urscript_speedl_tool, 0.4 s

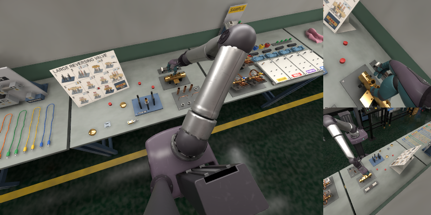R 79 691 662, -1 100 0, -60 -1 80, 33, tips 15 23 124, 24 71 126, 6 70 126, -10 40 66, -21 39 59. Base. Camera 823, 0 89 46, 100 0 0

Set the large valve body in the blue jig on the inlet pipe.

speedl(in_tool([-0.074, 0.015, 0.062, 0.00, 0.01, 0.12]), a=5)
rq_move(168)
set_thumb([0.000, 0.000, 0.000])
set_index([0.000, 0.000, 0.000])
set_middle([0.000, 0.000, 0.000])
set_ring([0.000, 0.000, 0.000])
set_little([0.000, 0.000, 0.000])
set_base([0.000, 0.000, 0.000])
